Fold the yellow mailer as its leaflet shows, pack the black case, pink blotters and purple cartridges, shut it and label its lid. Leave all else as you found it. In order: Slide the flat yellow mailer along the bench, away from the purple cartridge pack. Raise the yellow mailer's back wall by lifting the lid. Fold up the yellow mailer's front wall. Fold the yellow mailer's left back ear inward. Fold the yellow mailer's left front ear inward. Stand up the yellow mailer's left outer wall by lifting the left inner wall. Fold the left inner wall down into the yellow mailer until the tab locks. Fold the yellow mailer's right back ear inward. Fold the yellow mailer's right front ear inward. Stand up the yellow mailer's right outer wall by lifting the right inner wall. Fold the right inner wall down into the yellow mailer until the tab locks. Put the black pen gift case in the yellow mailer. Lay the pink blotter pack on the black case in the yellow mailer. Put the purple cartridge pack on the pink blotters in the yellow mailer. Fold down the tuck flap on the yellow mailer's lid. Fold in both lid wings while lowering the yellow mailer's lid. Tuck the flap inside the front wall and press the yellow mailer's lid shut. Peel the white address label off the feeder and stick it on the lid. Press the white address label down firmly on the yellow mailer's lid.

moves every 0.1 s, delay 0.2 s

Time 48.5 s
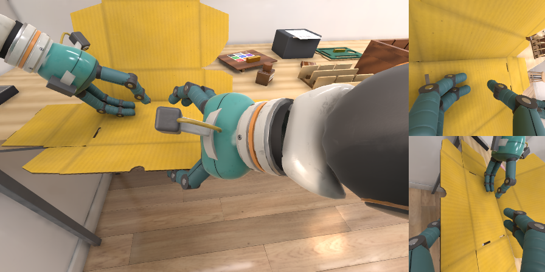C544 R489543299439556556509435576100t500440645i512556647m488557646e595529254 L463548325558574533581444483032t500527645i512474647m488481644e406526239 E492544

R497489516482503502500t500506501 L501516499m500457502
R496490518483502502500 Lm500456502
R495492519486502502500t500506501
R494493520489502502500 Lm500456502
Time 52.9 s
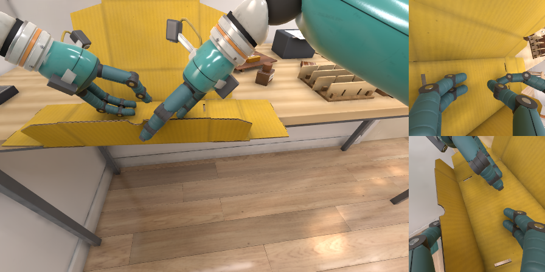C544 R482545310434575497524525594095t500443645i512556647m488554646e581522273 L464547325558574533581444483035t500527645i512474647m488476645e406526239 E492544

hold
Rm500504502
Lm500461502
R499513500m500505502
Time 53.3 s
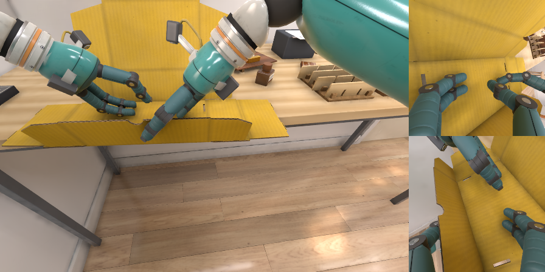C544 R482545310434575499525523594094t500444645i512556647m488554646e581522272 L464547325558574533581444483035t500527645i512474647m488476645e406526239 E492544

R499514500t500500501 L498516500e511510494
R499515499t500499500m500506501 Le524516493
R499515499m500507501 Le531519493
L499516500e534518493
Rt500501500m500508501 Lm500462502e535516494
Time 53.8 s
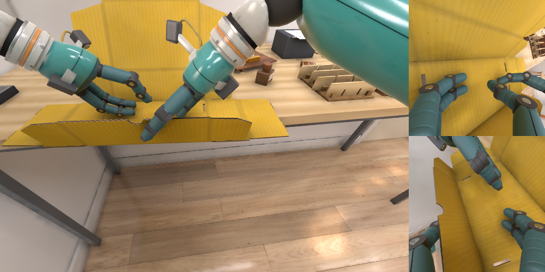C544 R482545310434576499525523594095t500443646i512556647m488553647e581522272 L463547325558574533581444483035t500527645i512474647m488476645e413531239 E492544

Rm500509501 Le535513495
Le531510496
Rm500510500
hold
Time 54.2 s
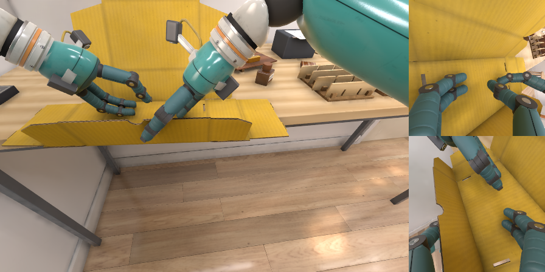C544 R482545310435576499525522594095t500443645i512556647m488553647e581522272 L463547325558574533581444483035t500527645i512474647m488476645e426535238 E492544

Rm500511500
Rm500511500
Rm500512500 Lm500463503
L496508500498501499500t500499500i500501500m500485504
L488488500497502498500t500495499i500504499m500497502
Rm500513499 L480471500496503498500t500490497i500508498m500504499
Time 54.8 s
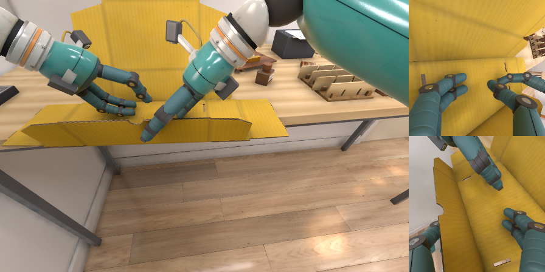C544 R482545310435576499525522594095t500443645i512556647m488554647e581522272 L463547325558574533581444483035t500527645i512474647m488476645e427535239 E492544

L478462502499504499500t500488497i500510498m500511497e480484517
Rm500515499 L477470501501505500500t500502501i500499501m500503500e470482511
L475482501504507500500e465484503
Rm500516498 L473491502507509501500e468487497
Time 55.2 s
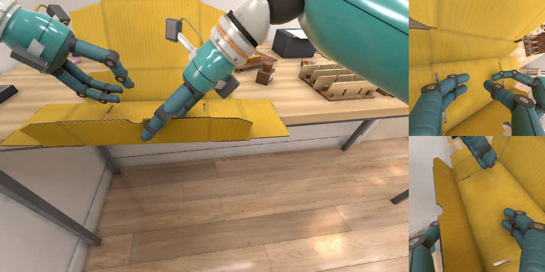C544 R483545310435576499525523594094t500443645i512556647m488553647e581522272 L456535324560575528580443480020t500517643i512482645m488479645e419529245 E492544

L472495502512512501500i500497500
R499516500m500517498 L470496502515515502500
L470498503517516502500
Rm500517498 L471500505519516502500
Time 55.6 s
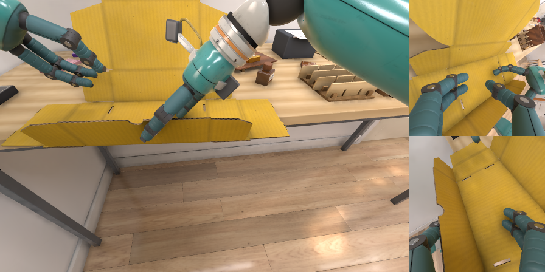C544 R482545310435576499525523594095t500443645i512556647m488554647e581522272 L445530324563572529576449461031t500524645i512477647m488476647e407525243 E492544

Rm500518498 L472501506519516503500
L473505509518516504500
L475515515518516504500
Rt500499500m500519497 L477527524518516505500
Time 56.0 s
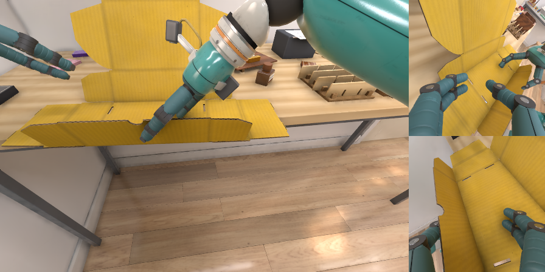C544 R482545310435576499525523594095t500443645i512556647m488554647e581522272 L433529326568566533565467432031t500525645i512476646m488476647e401522241 E492544

L478538533519515507500
Rm500520497 L482539533517513507500
L490525519509507505500
Rm500520497 L497509507
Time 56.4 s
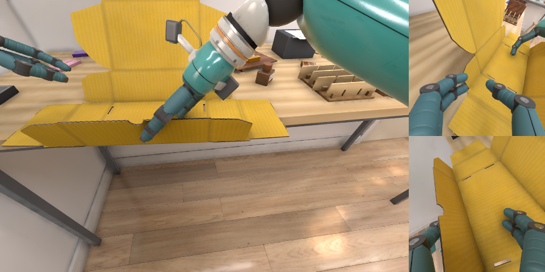C544 R482545310435576499525523594095t500442645i512556647m488554646e581522272 L423540336570562534549493413031t500525645i512476646m488476647e401517247 E492544

Rt500501500m500521497
hold
Rm500521497 L500503501500500500500
hold
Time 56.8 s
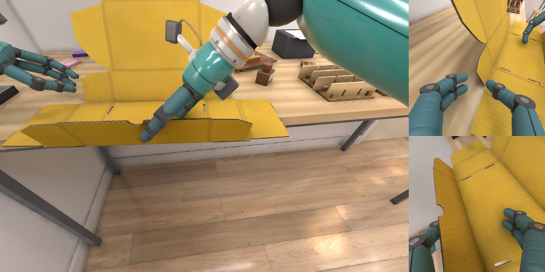C544 R482545310435576499525523594096t500442645i512556647m488554646e581522272 L422544339570563535546499411031t500525645i512476646m488476647e401517248 E492544

Rm500522497 L502505504501500499500
L505509507
L512509506501500499500
Rm500522496 L519506503
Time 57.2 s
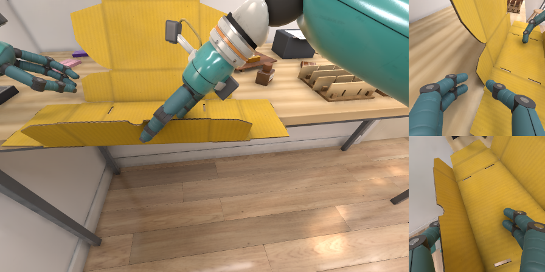C544 R482545309435576499525523594095t500443645i512556647m488555646e581522272 L422545340570562536546500411031t500525645i512476646m488476647e402517249 E492544

Rm500523496 L521504501
L519502499
L514498490
L507493480
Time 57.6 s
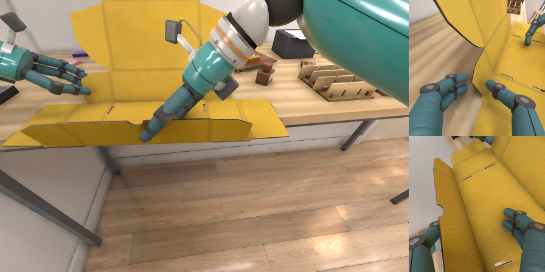C544 R482545309435576499525523594095t500443645i512556647m488555647e581522272 L430546340570561536546500411031t500525645i512476646m488476647e405520247 E492544

Rm500524496 L505492476
L506494478
R500516501 L511496482i500502500
Rm500524495 L515497484i500503500
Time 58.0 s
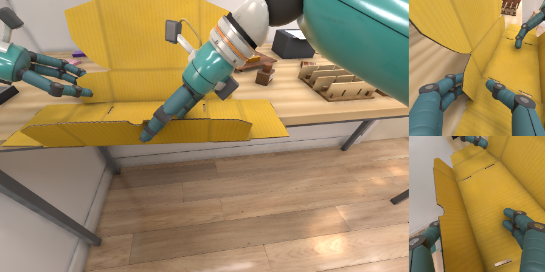C544 R482545309435576499525523594095t500443645i512556647m488555647e581522272 L434543332570561537546500411033t500525645i512474647m488476647e404526239 E492544

L520498488
R500515501 L524499492i500504499
Rm500524495 L526500498i500504499
R500515502 L526502502i500505499
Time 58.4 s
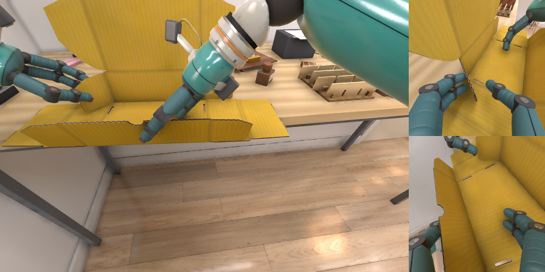C544 R482545309435576499525523594096t500443645i512556647m488556647e581522272 L441541325570561537546500411033t500525645i512474647m488476647e406529234 E492544

L524504507i500504499
L519506511i500503500
L513506512
L509507510t500498500i500503500m500503500
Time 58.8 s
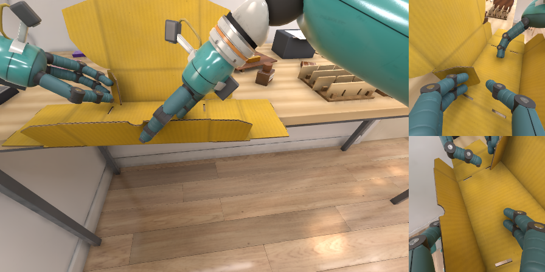C544 R482545309435576499525523594096t500443645i512556647m488556647e581522272 L451541326570561536546500411031t500525645i512478646m488476647e411531236 E492544

L494503505t500495500i500504500m500506499
Rt500500501 L476500499m500506500
L460498493t500495500i500504501m500505500
L452498489t500495500i500503501m500505500
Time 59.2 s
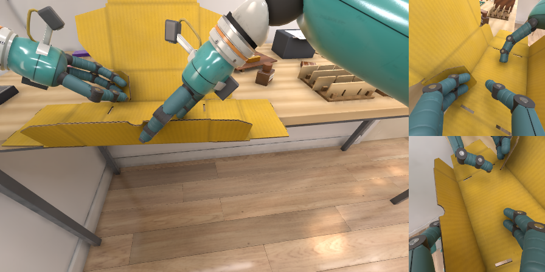C544 R482545309435576499525523594096t500443645i512556647m488556647e581522272 L452542328570561536546500411024t500522645i512482646m488479647e410530236 E492544

Rt500501500 L452498482499501501500t500495500i500504500m500505500e479496484
L458500473499502502500t500495500i500505500m500505500
L467501466499502502500t500495500i500505500m500505500
L474501460499502502500t500495500i500505500m500505500
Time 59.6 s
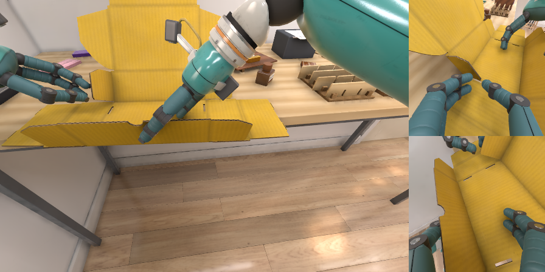C544 R482545309435576499525523594096t500443646i512556647m488556647e581522272 L433541321570562536545500411014t500516645i512486647m488485647e401528229 E492544

L483504458499499501500t500495500i500505500m500505500
L491508458499494500500t500495500i500505500m500505500
L496512462499491500500t500495500i500505500m500505500
Rt500501499 L500513468499491500500t500499499i500502499m500502499
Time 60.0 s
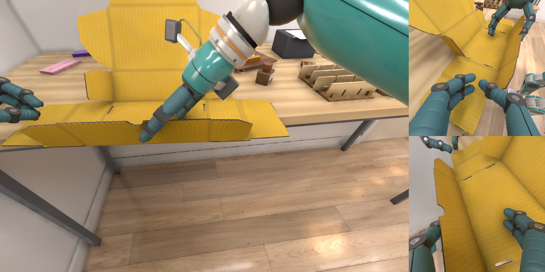C544 R482545309435576499525523594096t500443646i512556647m488556647e581522272 L423541303568564536546501411002t500510645i512491647m488490647e397531212 E492544

L512512479499494499500t500492496i500507497m500507497e517511470
L526510490t500485492i500513494m500513494
L526505506500504500500t500478487i500518491m500518491
Rm500524494 L516500520500510500500t500484492i500513494m500512494
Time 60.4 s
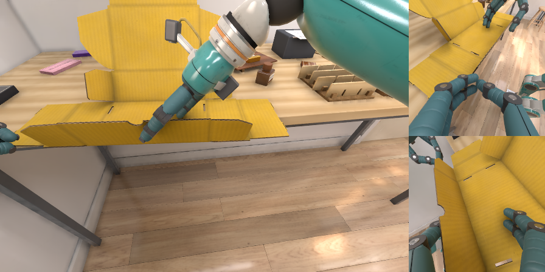C544 R482545309435576499525523594095t500444645i512556647m488556647e581522272 L426546291564564543555500417000t500505644i512496646m488495645e403535198 E492544

Rt500499500 L508496530499515500500t500492496i500507497m500506497
L504494533499517500500t500499500i500501500m500501500
Rm500521495 L504493529500516500500t500502501i500498501m500498501
L506494521500513500500t500502500
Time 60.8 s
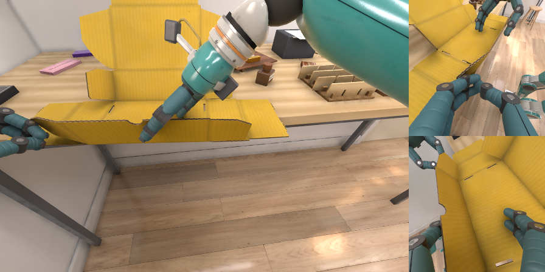C544 R482545309434576499525523594097t500444645i512556647m488560646e581522272 L433545298570564532541500409000t500503643i512498645m488497645e400532214 E492544

Rm500517497 L510496516500510501500i500499500
L513498514500510501500
Rm500515498 L520499513500513500500
L528499511500516500500
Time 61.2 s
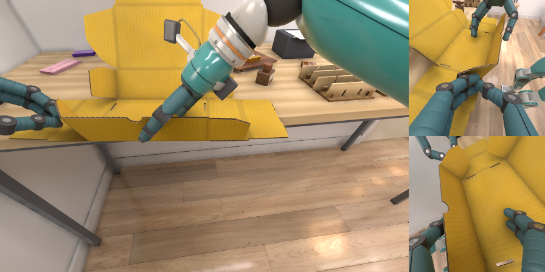C544 R482545309434575499524523594098t500443645i512556647m488561645e581522272 L437543306574564518524500403000t500505644i512497646m488496646e399528227 E492544

Rm500514498 L529500507499517500500
Rm500513498 L524502502499517500500e502489523
Ri500501500m500511499 L514503499500511500500m500501500e497491512
Rt500504501i500498500m500499501 L504502500500504500500
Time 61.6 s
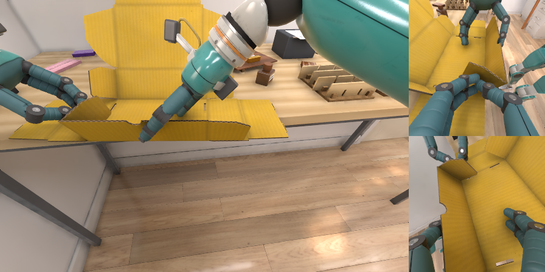C544 R482545309434575499524523594098t500443645i512556647m488560646e581522272 L447542309577564500500500400000t500505644i512496646m488496646e402524239 E492544

Rt500507501i500496500m500494501
Rm500494501 Lt500500501
L500501501i500501500
R501515497t500502500
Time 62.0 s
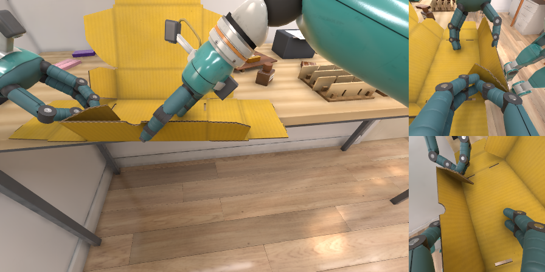C544 R482545310434575499525522594093t500446646i512553647m488557646e581522272 L450543308577564495493500400000t500505643i512496646m488496646e401523240 E492544

hold
R501516497t500499500
Ri500501500m500498502 L502501500500502500500t500499500
L505502499500504500500e498497504
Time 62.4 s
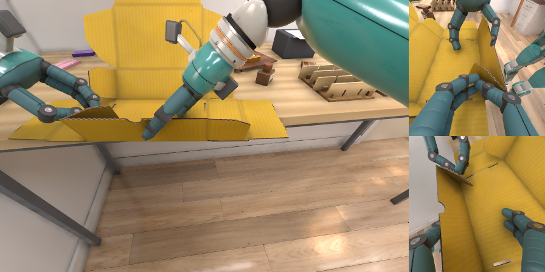C544 R482545310434575500524522594090t500447646i512552647m488556645e581522272 L450543308577564495493500400000t500504644i512496646m488496646e402523240 E492544

L506502498500505500500e496495505
Rm500499502 L505502498500505500500i500502499e495495503
Rt500501500i500501500 L504502498e497497502
L503502499
